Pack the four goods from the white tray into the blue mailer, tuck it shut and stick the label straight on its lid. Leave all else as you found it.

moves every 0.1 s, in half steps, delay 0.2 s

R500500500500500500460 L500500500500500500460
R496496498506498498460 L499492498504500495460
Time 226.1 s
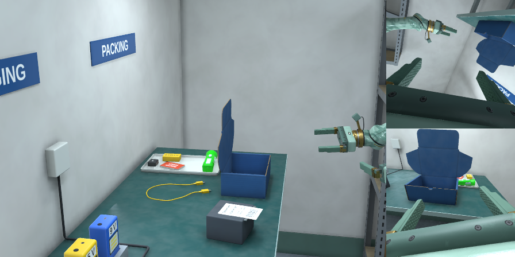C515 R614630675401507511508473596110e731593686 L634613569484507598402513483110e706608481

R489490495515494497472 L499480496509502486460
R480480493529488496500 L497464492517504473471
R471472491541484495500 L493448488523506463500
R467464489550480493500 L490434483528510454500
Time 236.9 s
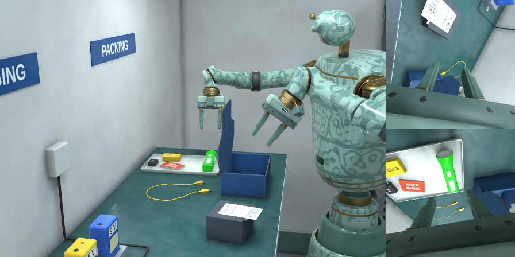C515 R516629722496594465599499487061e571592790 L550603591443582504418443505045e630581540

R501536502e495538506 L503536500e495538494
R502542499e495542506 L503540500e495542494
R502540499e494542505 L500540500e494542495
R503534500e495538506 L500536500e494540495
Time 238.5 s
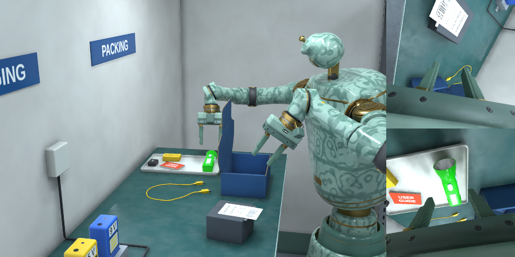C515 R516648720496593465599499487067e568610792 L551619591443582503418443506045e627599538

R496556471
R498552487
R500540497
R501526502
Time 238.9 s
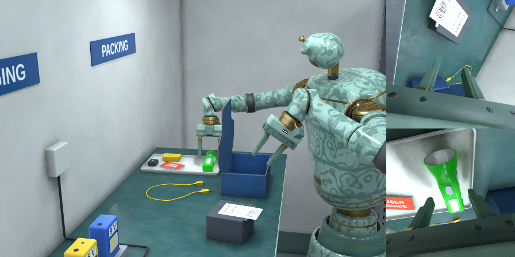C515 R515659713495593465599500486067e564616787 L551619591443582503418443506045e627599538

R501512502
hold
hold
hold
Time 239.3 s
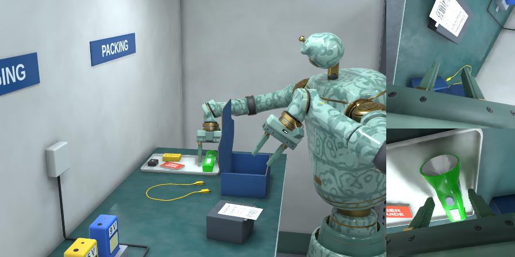C515 R515664713495593465599500486067e565619787 L551619591443582503418443506045e627599538

hold
R500498500500500500468
hold
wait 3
R501500502500500500492
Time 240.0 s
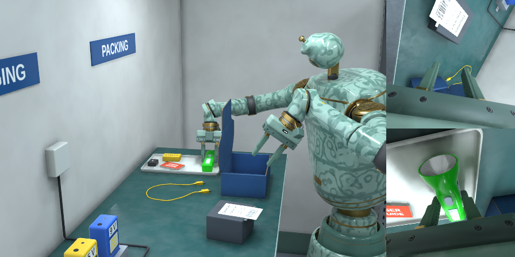C515 R515663713495593465599500486040e565619787 L551619591443582503418443506045e627599538

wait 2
R502498499
R504480502500502500500
R509460508500504500500
R526444525498510501500
R546438546498516504500
R566438563500522503500
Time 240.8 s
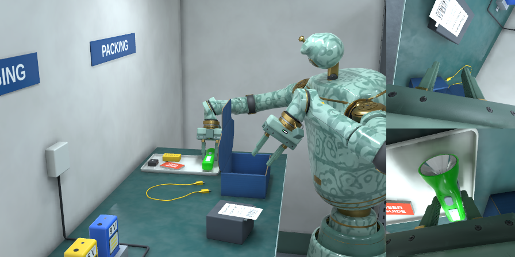C515 R515660714494593465599501485040e566617788 L551620591443582503418443506045e627599538

R582440571501524502500
R593440568507518500500
R600440558515510494500
R598444535525498487500
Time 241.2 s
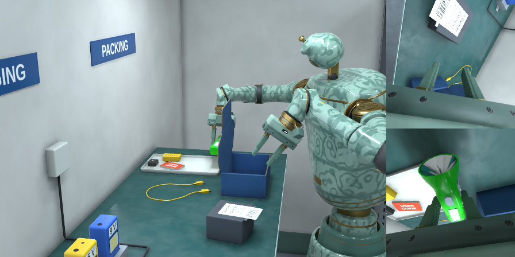C515 R527647725486593466595503470040e579606801 L551620591443582503418443506045e627599538

R592450510530484480500
R579460476534472475500
R566466449534466475500
R549478414529468481500
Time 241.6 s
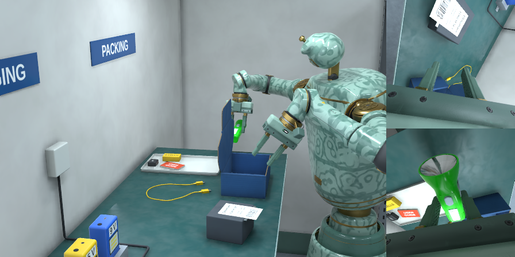C515 R547636733493598480596501471040e586599805 L551619591443582503418443506045e627599538

R534488388516476488500e373470388
R521500373502486493500
R510508368490494500500
R500516366481502504500
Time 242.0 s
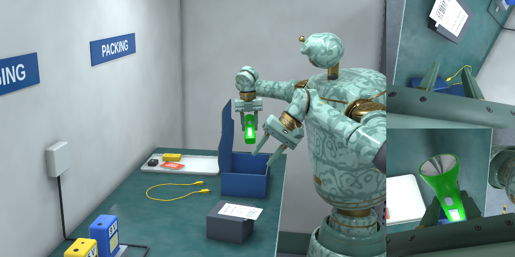C515 R558631718508600500599492491040e560597787 L551620591443582503418443506045e627599538

R494518363476508508500
R489520364470512510500e465558404
R486522369467514512500e478570412
R486520386469514513500e488566427
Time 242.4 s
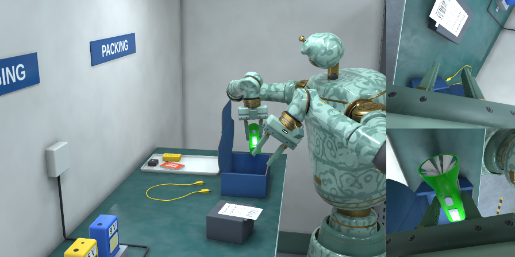C515 R558634690506599491599494491040e546599764 L551620591443582503418443506045e627599538

R487516408474514512500e495554442
R490510433479512508500
R493508453485508506500
R495504474
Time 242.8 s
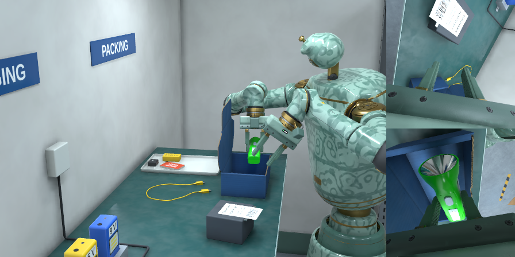C515 R556638667496596472598499483040e543611749 L551620591443582503418443506045e627599538

R498500491496502501500
hold
hold
R497516500
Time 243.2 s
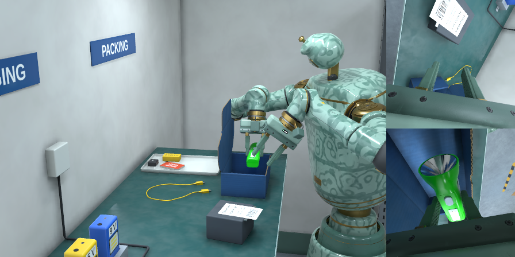C515 R555640660492594466598500479040e543615745 L551620591443582503418443506045e627600538

R494536499
R497558500
R500568500e526564505
R500570500
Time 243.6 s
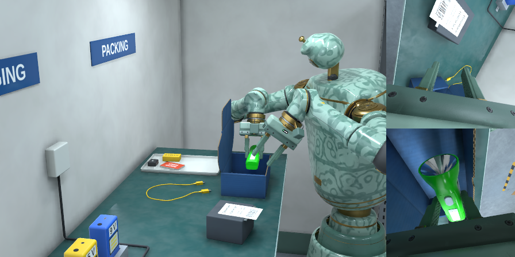C515 R554643660493593465598500479040e544618745 L551620591443582503418443506045e627600538

R501564502
R501548502501500502500
R501532502
R500522500
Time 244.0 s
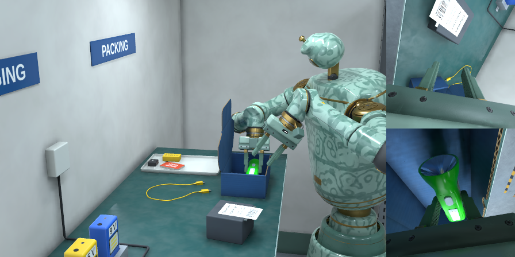C515 R554657660493593465598500479040e549631747 L551619591443582503418443506045e627599538

R500518500
hold
R501502502
hold
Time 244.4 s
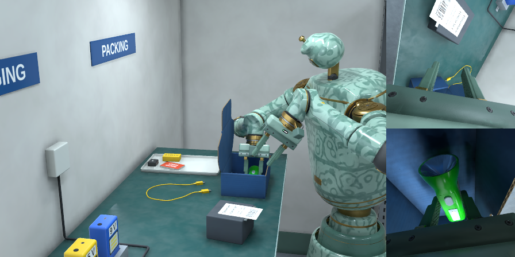C515 R554663660492594465598500479040e552635748 L551620591443582503418443506045e627599538

hold
hold
hold
R502498499500500500510
R502498499500500500509
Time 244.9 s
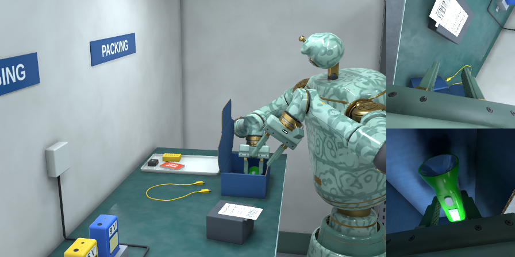C515 R554664660492593465598500479040e552635748 L551620591443582503418443506045e627599538

hold
hold
R501488502
R501468502
R499442506498504501500e479462498
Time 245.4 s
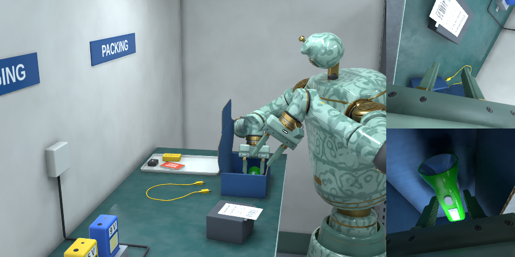C515 R554663660492594465598500479049e552635748 L551620591443582503418443506045e627599538

R498418514500510503500e471438501
R494400529499522506500e467414512
R488394548499534508500
R485394563498544511500
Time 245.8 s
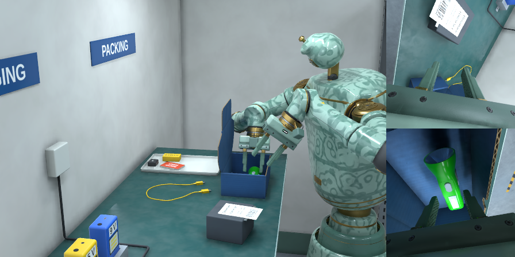C515 R553653662490593465597501476049e548627748 L551620591443582503418443506045e627599538

R483398575498552511500
R482404580498558511500
R481408586498560514500e521378559
R480412587498560514500e533388558
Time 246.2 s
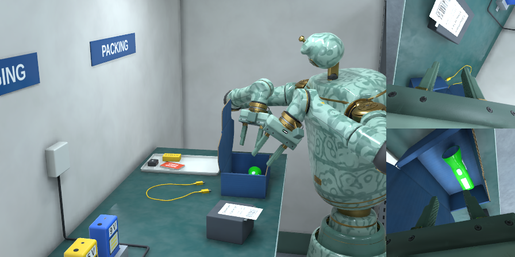C515 R550631674473591469585507449049e543603756 L551620591443582503418443506045e627599538

R479416590497560512500e544400560
R479420590497560510500
R479424590496560508500
R476428589496562508500
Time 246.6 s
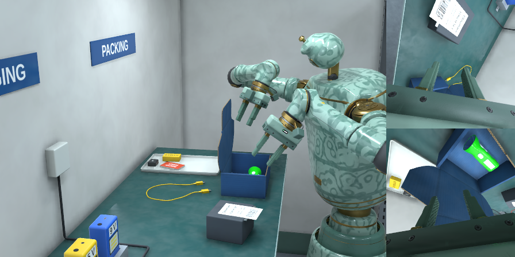C515 R546613691454587482556513418049e549580768 L551620591443582503418443506045e627599538

R473432592495562506500
R470438591492562503500
R470446591491562502500
R466456589489562498500
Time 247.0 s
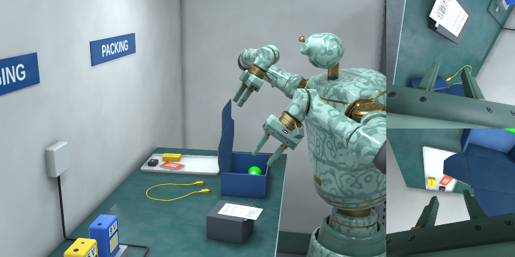C515 R541598709446584501516511402049e562565780 L551620591443582503418443506045e627600538

R461464588485560496500
R454478586481558491500
R448494581477556489500
R441512571471552484500
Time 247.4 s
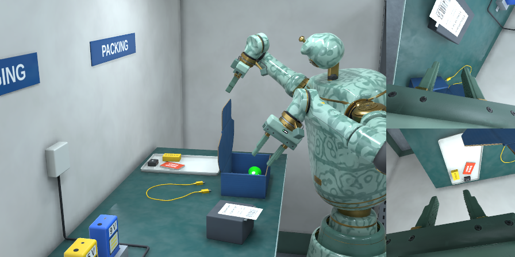C515 R534589727451586516473503404049e572561787 L551620591443582503418443506045e627600538

R432532563466546480500
R427554549462540478500
R421570538458536476500
R422580525455532476500
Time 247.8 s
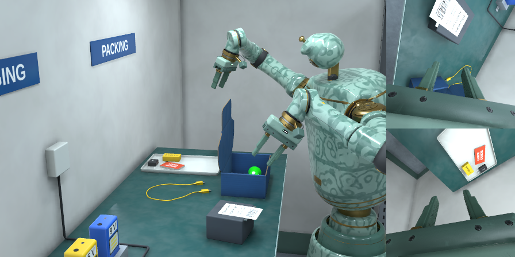C515 R522591742467593513440490420049e575567792 L551619591443582503418443506045e627600538

R421588518455532476500
R423594510455530476500
R424596501456530478500
R425596496457532479500
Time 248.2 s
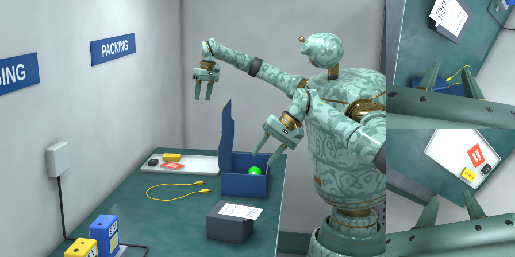C515 R506606747485598489421482442049e570577793 L551619591443582503418443506045e627600538

R426598490460536480500
R428600486463540480500
R431600481465544479500
R437594479470546480500
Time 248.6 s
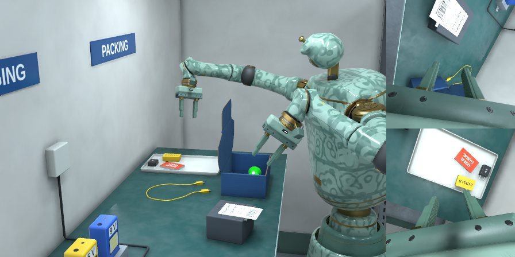C515 R491626746496593462407483467049e562586788 L551619591443582503418443506045e627600538

R449580478480544483500e468558459
R463562480487538485500e479552468
R477544485492530489500e489538481
R486526491498520494500e496522491
